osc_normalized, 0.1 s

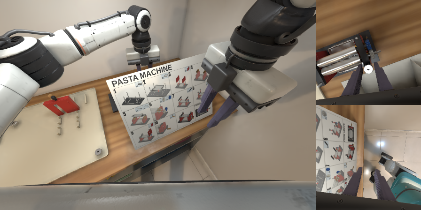R 301 -140 231, 0 0 -100, -95 -32 0, 37. L 573 51 117, 1 0 -100, 21 -98 0, 34. Base. Camera 144 -1 488, 61 -1 -80, -2 -100 0

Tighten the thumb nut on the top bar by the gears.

[0.000, 0.000, 0.000, 0.000, 0.000, 0.000, 0.43, -0.005, 0.002, 0.004, -0.003, -0.005, 0.328, 0.47, 0.000, 0.000, 0.000]
